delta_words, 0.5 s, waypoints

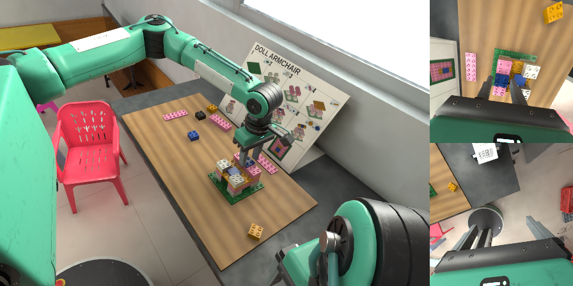R 137 374 71, 0 100 0, 39 0 -92, 110. L 144 541 511, 1 100 1, -84 1 -55, 39. Base. Camera 642, 5 69 72, 100 -8 0

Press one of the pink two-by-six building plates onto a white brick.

R right 0 tipaway 0 L right 50 up 5 away 42 ccw 1 open 8 B500500500
